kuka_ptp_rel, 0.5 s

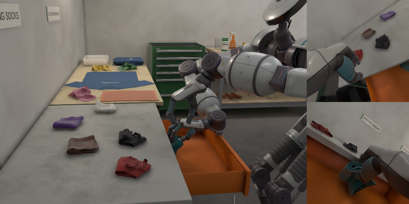R joints 100 29 -117 120 -20 -97 113, 658 3 764, 65 0 -76, 76 -1 65, 9, tips 22 44 152, 30 72 154, 6 75 154. L joints 119 66 -88 125 56 -75 67, 684 259 975, 0 0 -100, -100 -7 0, 34, tips 21 -31 153, 30 -85 154, 6 -85 155. Torso joints 395. Base. Camera 947 1321 1394, -13 -94 -30, -99 13 1

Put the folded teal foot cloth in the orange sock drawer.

R: PTP_REL {A1 -1.19, A2 0.11, A3 -0.04, A4 1.57, A5 1.89, A6 -0.62, A7 -0.20}
R: GRIP(0.1)
L: GRIP(33.8)
